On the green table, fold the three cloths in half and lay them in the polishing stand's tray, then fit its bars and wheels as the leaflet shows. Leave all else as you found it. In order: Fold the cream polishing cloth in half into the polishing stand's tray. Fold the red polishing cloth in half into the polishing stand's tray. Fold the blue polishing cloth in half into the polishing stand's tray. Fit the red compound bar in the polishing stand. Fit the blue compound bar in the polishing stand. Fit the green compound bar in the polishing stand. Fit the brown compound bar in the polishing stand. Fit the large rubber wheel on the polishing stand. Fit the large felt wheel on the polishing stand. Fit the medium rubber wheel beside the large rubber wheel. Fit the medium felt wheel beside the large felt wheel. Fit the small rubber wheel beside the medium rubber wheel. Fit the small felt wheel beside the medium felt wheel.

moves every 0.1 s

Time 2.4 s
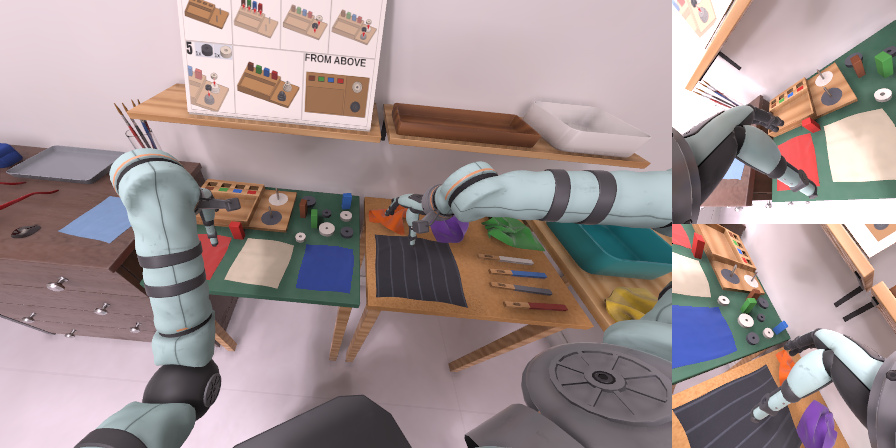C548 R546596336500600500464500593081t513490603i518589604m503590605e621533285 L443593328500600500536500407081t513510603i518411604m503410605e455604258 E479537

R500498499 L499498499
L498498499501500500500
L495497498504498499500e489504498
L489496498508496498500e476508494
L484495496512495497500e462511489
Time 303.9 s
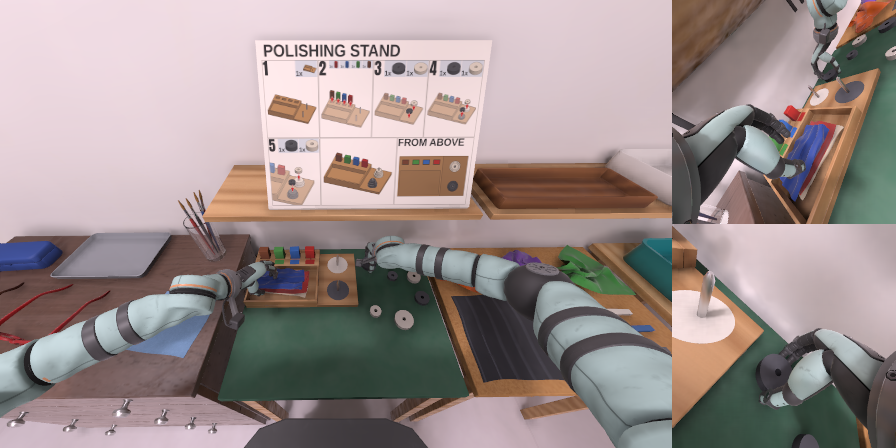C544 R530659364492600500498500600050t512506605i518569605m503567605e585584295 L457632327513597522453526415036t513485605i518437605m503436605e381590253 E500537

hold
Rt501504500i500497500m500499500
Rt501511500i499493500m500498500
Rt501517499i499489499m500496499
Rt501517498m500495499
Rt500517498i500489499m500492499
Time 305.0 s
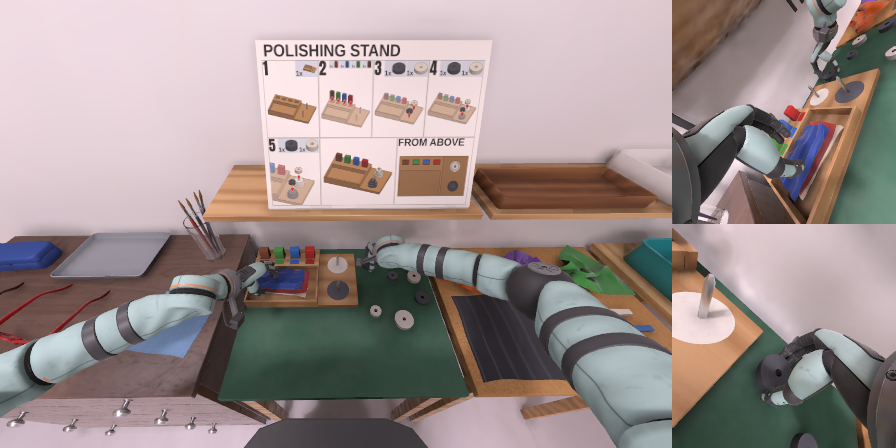C544 R530657364491600500498500600045t512509605i518566605m503566605e585584295 L457632327513597522453526415036t513485605i518437605m503436605e381590253 E500537

R500483498e505489504
R500483496
R498483493499500501500
R496482491
R492482487
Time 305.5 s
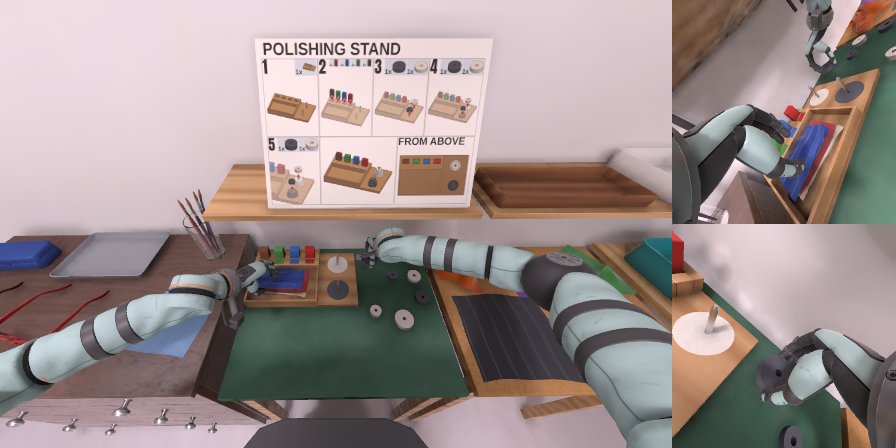C544 R529649361491600499498500600045t512508605i518566605m503566605e589579295 L457632327513597522453526415036t513485605i518437605m503436605e381589253 E500537

R490484484
R489487483500500501500
R488489483
R487491483
R486492483499500500500
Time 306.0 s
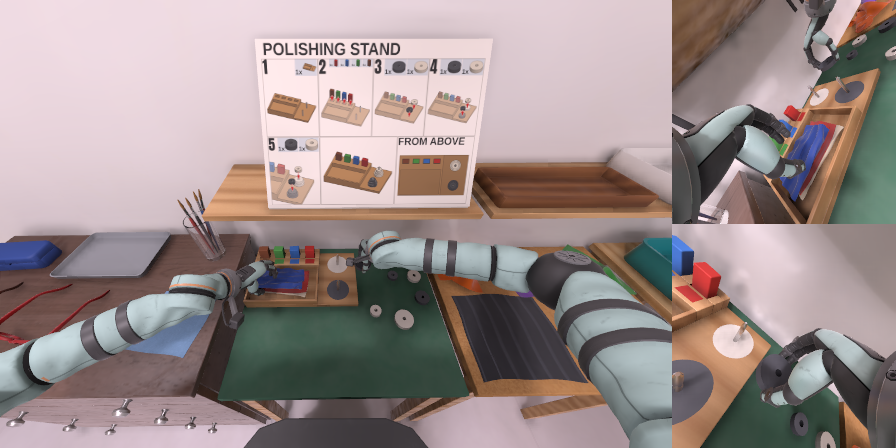C544 R522643352490599499499500600045t512508605i518566605m503566605e591577295 L457632327513597522453526415036t513485605i518437605m503436605e381589253 E500537

R485493483
R484494483
R483495483e491500503
R483496484e490500503
R484496486e490502503
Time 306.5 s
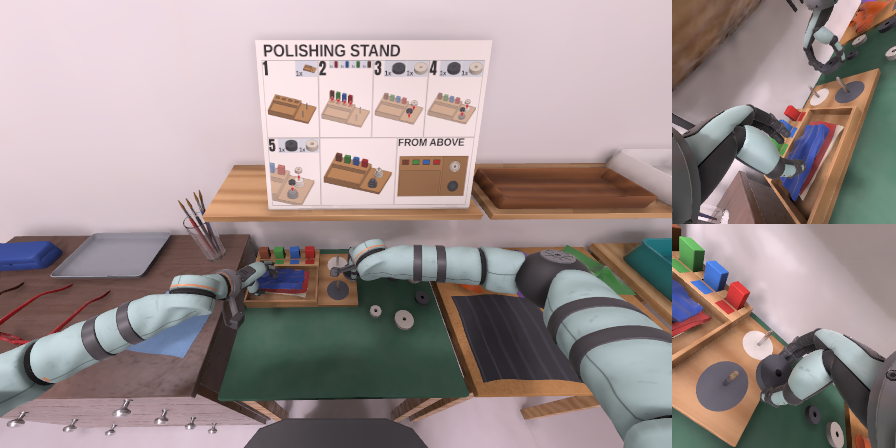C544 R512641343490599499499501600045t512508605i518566605m503566605e587578297 L457632327513597522453526415036t513485605i518437605m503436605e381590253 E500537

R485497487e490504503
R486498489e489504502
R486499490e489504502
R487500491e489504502
R489500492e490504502
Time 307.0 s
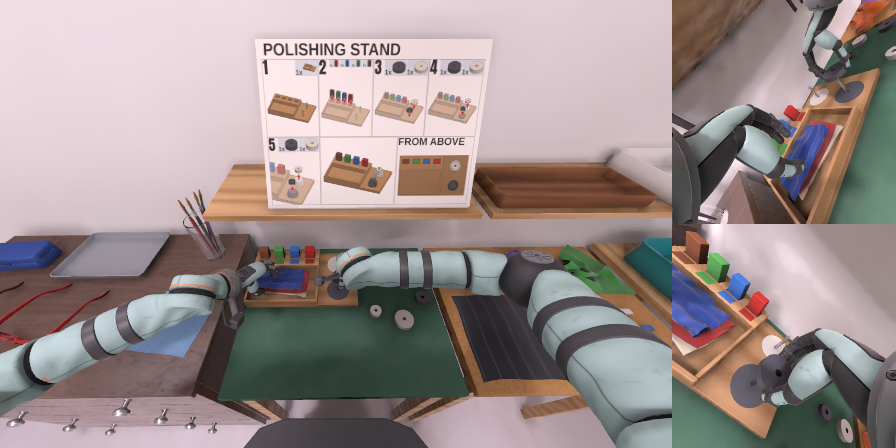C544 R505641338490599499499501600045t512508605i518566605m503566605e581580298 L457632327513597522453526415036t513485605i518437605m503436605e381590253 E500537

R494499496e494502501
R498499498e498501500
hold
hold
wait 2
R501499500501500498500
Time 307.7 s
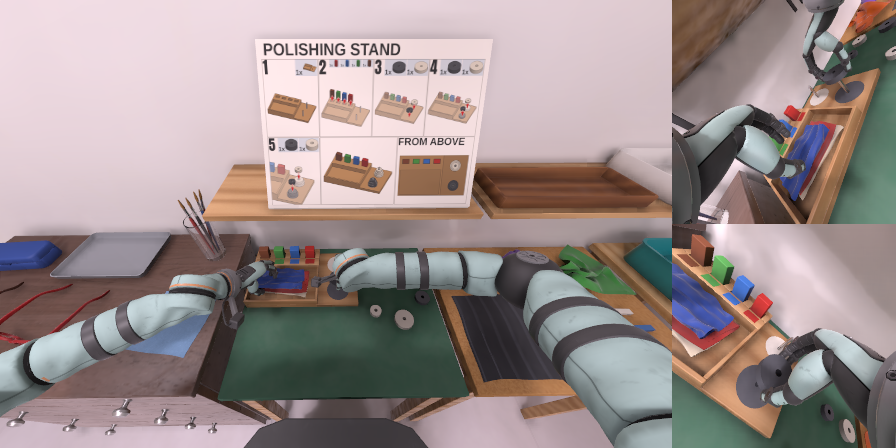C544 R503641337490599499498501600045t512508605i518566605m503566605e580581298 L457632327513597522453526415036t513485605i518437605m503436605e381589253 E500537

R501500500
R500501500501500498500
R500501499
R501501499
R501501499
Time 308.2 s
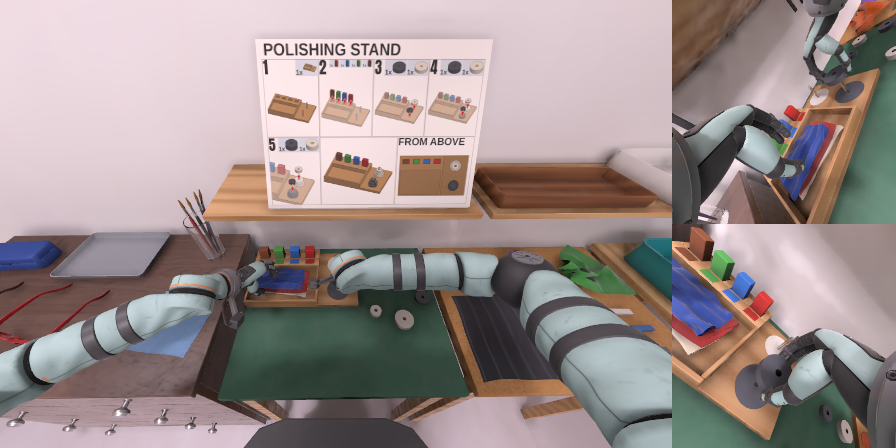C544 R504642338493600500498500600045t512508605i518566605m503566605e579581298 L457632327513597522453526415036t513485605i518437605m503436605e381590253 E500537

R500501499
R500501499
R501501499
R501501499
R501502499
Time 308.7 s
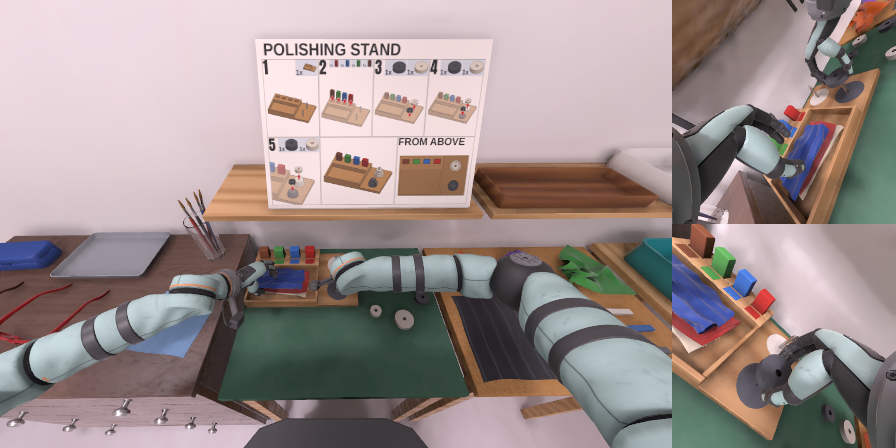C544 R503644338493600500498500600045t512508605i518566605m503566605e578582298 L457632327513597522453526415036t513485605i518437605m503436605e381589253 E500537

R501502499
R501503499
R501504499
R501504499
R501504499
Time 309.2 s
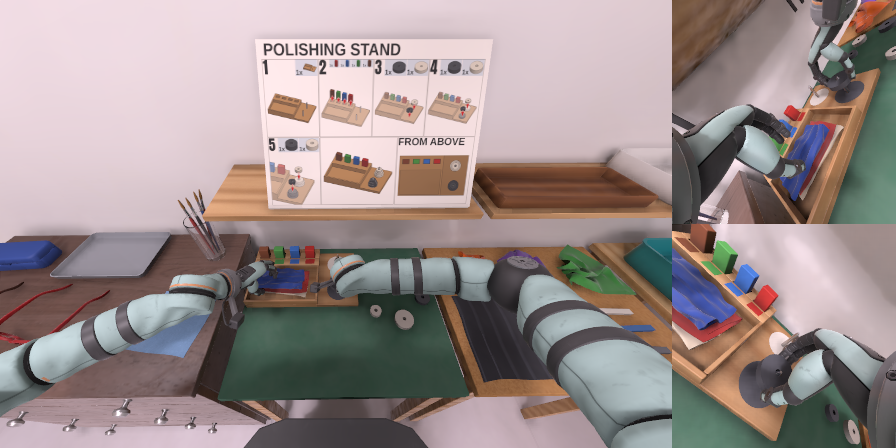C544 R504646338493600500498500600045t512508605i518566605m503566605e578584297 L457632327513597522453526415036t513485605i518437605m503436605e381589253 E500537

R501503499
R501503499
R501504499
R500504499
R500503499
